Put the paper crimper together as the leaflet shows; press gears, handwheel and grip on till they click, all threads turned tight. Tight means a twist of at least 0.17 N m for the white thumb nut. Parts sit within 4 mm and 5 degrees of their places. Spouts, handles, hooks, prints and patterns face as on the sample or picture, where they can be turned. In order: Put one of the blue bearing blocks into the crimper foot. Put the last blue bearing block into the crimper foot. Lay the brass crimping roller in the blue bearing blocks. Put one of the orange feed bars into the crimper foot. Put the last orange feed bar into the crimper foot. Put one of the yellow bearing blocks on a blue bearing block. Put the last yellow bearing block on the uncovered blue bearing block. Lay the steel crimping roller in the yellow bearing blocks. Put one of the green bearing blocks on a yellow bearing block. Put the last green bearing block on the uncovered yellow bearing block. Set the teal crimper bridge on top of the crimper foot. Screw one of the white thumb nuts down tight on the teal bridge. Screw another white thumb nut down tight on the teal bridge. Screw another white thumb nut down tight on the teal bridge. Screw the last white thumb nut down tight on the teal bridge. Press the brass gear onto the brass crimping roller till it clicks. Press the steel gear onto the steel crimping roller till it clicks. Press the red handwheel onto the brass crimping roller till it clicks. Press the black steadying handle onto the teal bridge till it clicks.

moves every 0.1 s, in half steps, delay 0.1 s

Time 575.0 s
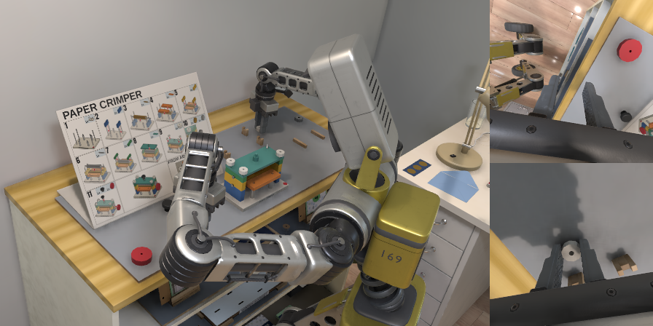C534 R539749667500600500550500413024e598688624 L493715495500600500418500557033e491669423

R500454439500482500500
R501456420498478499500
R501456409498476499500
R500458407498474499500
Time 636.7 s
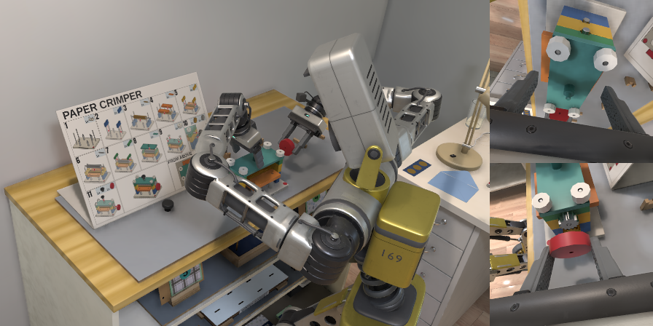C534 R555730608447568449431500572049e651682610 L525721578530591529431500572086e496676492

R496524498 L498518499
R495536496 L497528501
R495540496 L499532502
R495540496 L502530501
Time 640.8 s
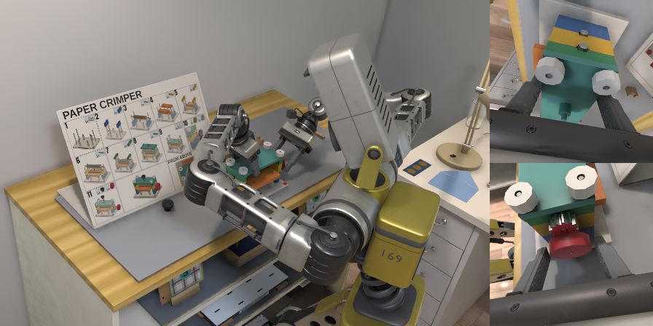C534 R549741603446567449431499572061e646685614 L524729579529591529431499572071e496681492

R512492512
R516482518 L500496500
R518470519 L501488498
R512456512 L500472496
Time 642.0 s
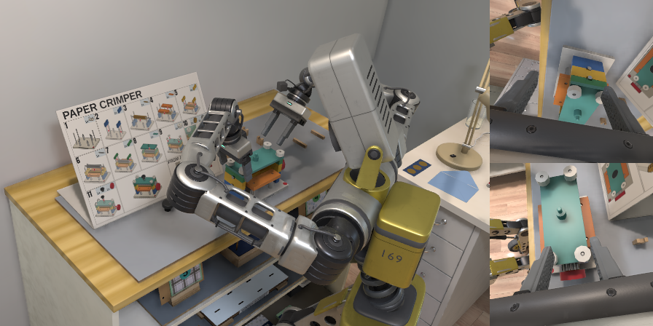C534 R536716596456579457427495568049e630691621 L513717551521595521431499572086e487670469

R421492449520492489500e367522526 L458498398490500509500e486494414
R423496450520492489500 L460498399490500509500e493494414
R425502451518494488500 L460500399490502509500e498496412
R423506450516492487500 L460498399491502507500
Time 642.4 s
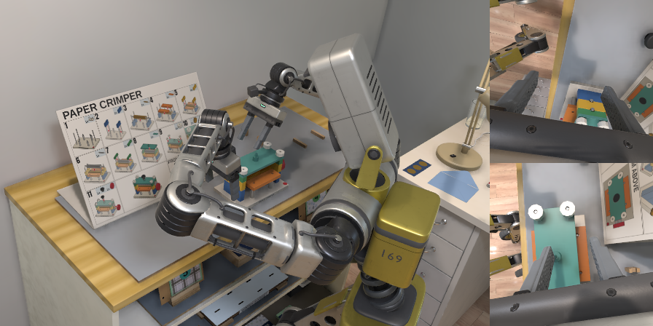C534 R519715585466588468423493563049e601695624 L504717529514598515431499572086e486669449

R422508448519492486500 L460498399491500507500
R420514447519492486500 L460498399490500509500
R420518447519490486500 L458498398490500509500
R423528450517490485500 L460496399490500509500e524506417
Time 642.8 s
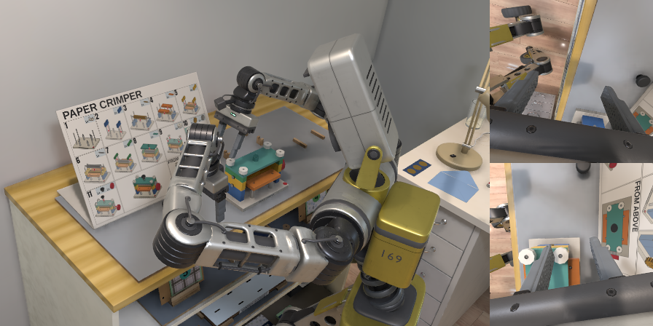C534 R502718574478595478418494557049e574692617 L496716506508599509431500572086e488671430

R425538451516492487500 L460496399490500509500e530506419
R427546452516492487500 L461498403492500510500
R427548452516492487500 L465498409492500508500
R426548454516492487500 L473498430493500506500
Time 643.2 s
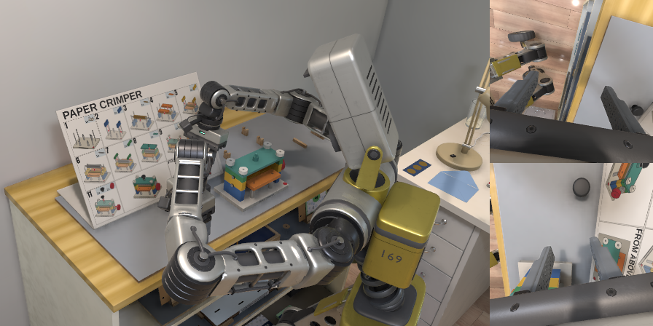C534 R484728562491599491413497550049e553691602 L486716483502600502431499572086e495674413

R430548455514490487500 L482498455494500504500
R438548461511492489500 L491498481
R449546467509494493500
R469536480506496496500 L500500500
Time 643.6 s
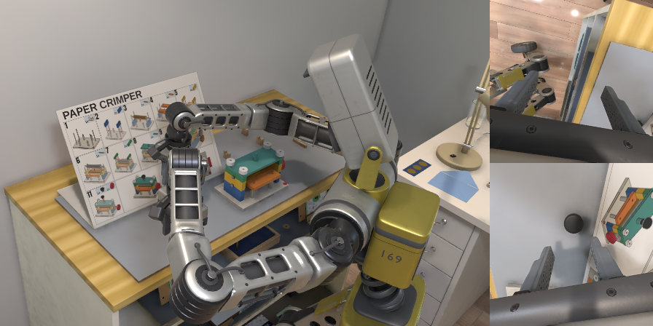C534 R471738554500600499411500545049e540691581 L485715479500600500431500572086e497675409

R486524492503498499500
R494512498
R498504499500500500500
hold
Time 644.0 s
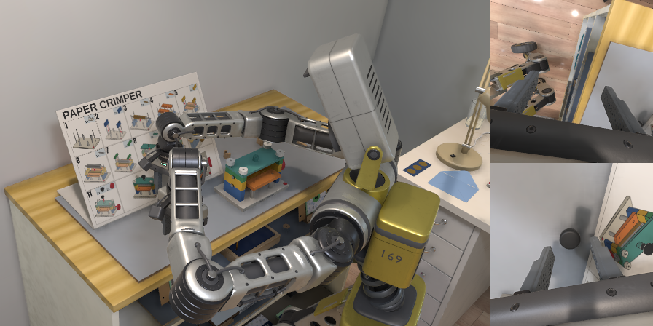C534 R470740553500600500411500545049e538692578 L485715479500600500431500572086e497675409

hold
R500510500
R503522499
R503530499
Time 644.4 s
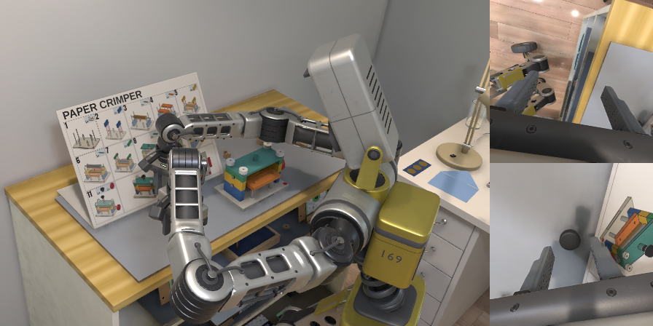C534 R471743553500600500411500545049e538693578 L485715479500600500431500572086e497675409

R503532499
R501532498
R500526500
R500520500
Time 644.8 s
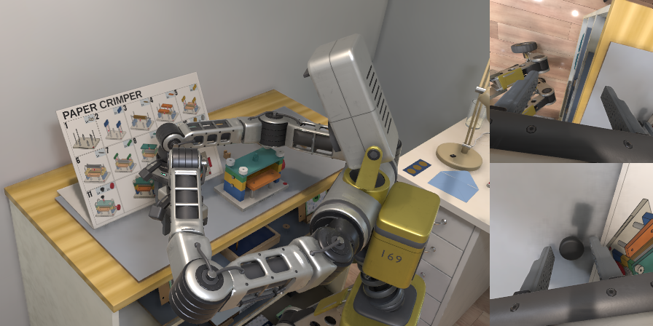C534 R471749553500600500411500545049e538696578 L485715479500600500431500572086e497675409

R500516500
R500510500
hold
hold
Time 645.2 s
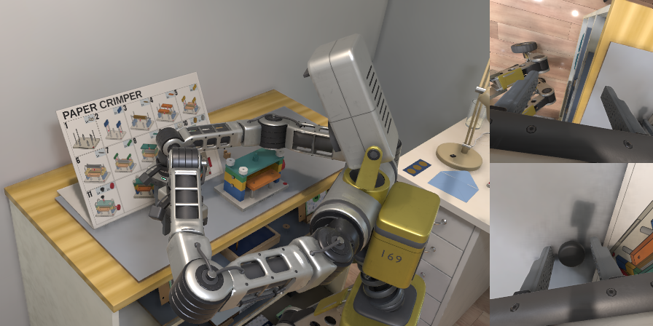C534 R471751553500600500411500545049e539698578 L485715479500600500431500572086e497675409

R500498500500500500460
R500498500500500500460
R500500500500500500468
hold
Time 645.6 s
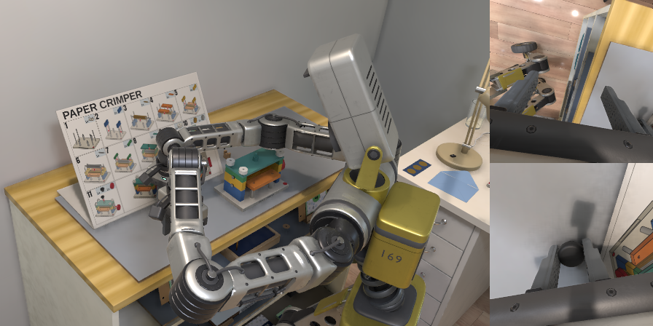C534 R471751553500600500411500545030e539697578 L485715479500600500431500572086e497675409

hold
hold
R500488500
R504476502
R518458510
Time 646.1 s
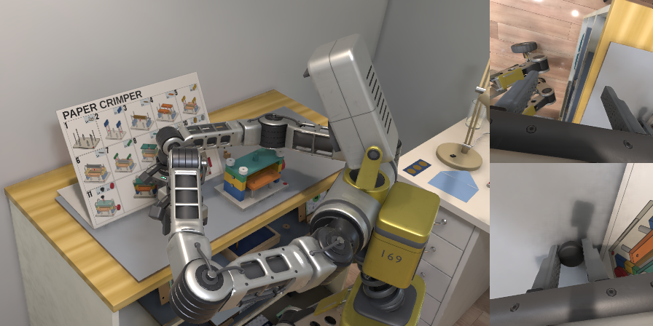C534 R472748553500600500410500545029e539696579 L485715479500600500431500572086e497675409

R533446518
R551438528
R568436535
R575438538
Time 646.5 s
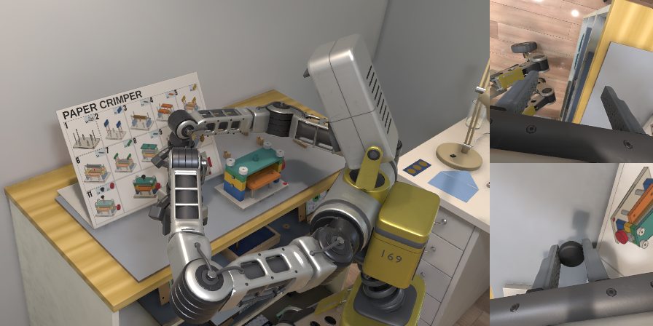C534 R482736559499600500411499545029e545692592 L485715479500600500431500572086e497675409

R577438539
R576438541e560456564
R576438541e563434557
R579446540e571440554
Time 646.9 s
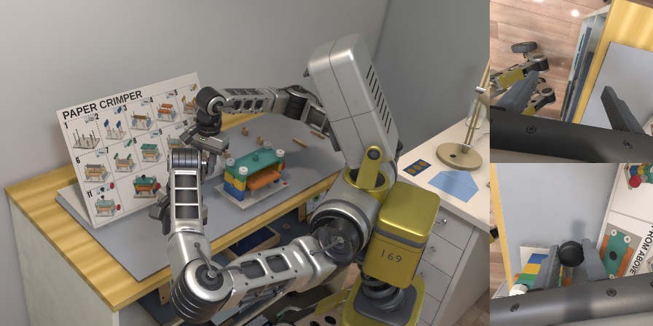C534 R498722567499600501411499545029e558682606 L485715479500600500431500572086e497675409

R579456540e573456548
R583468544e581460545
R589478546e590472544
R587484545e590490540
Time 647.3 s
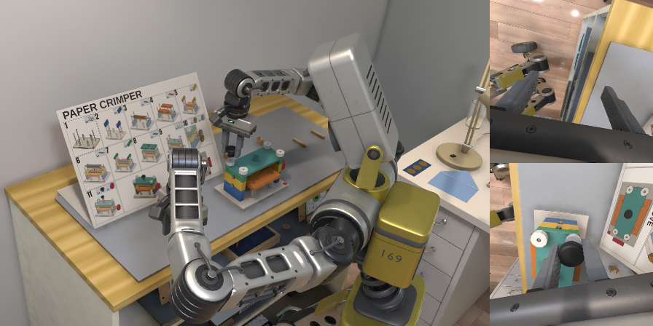C534 R517715577499600500411499545029e576674616 L485715479500600500431500572086e497675409

R578490542e580502532
R555494530499498497500
R532498518
R514500508500500500500
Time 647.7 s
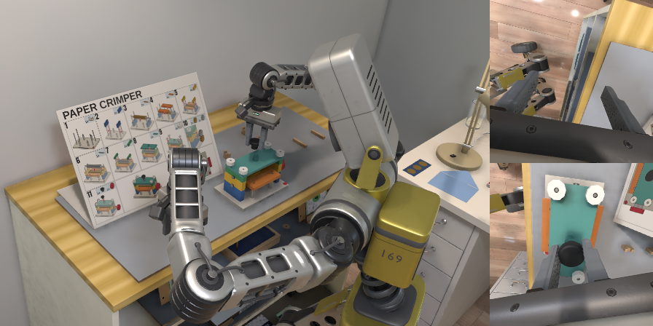C534 R529713583500600500410500544029e589675621 L485715479500600500431500572086e497675409

hold
hold
hold
R500508500
R501516503
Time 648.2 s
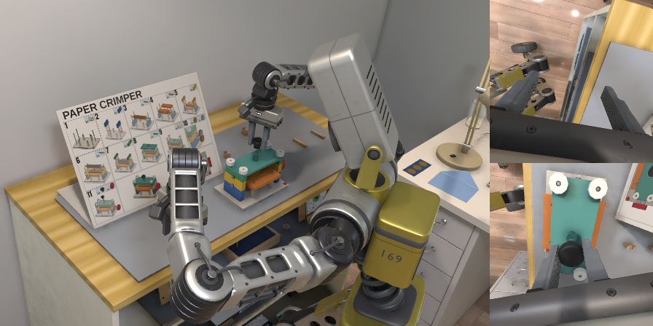C534 R530715584500600500410500544029e590675621 L485715479500600500431500572086e497675409

R501520503
R502522501
R502518501501500498500
R500514500
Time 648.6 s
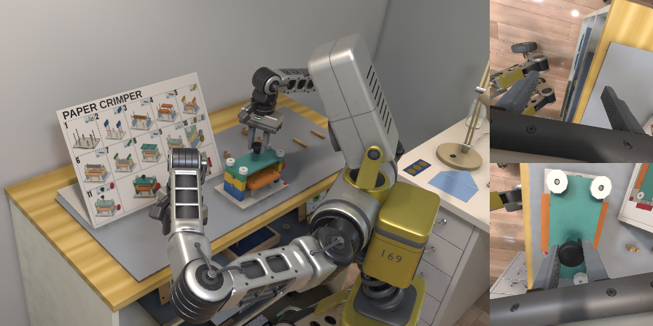C534 R530719584500600500410500544029e590677622 L485715479500600500431500572086e497675409

R500514500
R500514500
R500510500
R500508500
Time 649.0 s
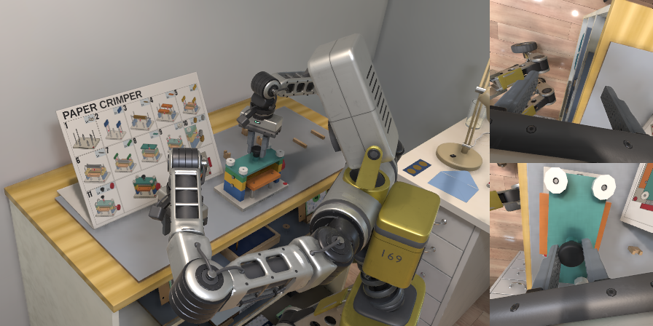C534 R530721584500600500410500544029e590678622 L485715479500600500431500572086e497675409

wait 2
R500510500
R500516500
R500522500
R500526500
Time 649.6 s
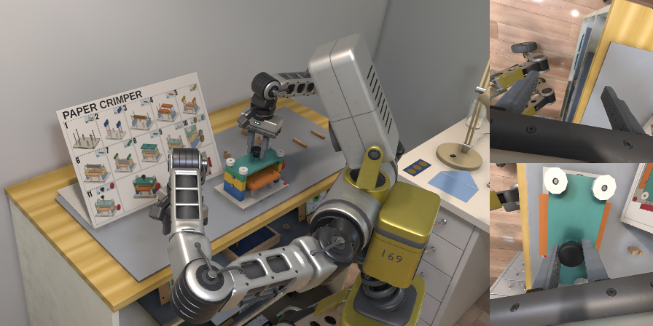C534 R530721584500600500410500544029e590678622 L485715479500600500431500572086e497675409

R500526500
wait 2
R500514500
R500502500500500500512
R500500500
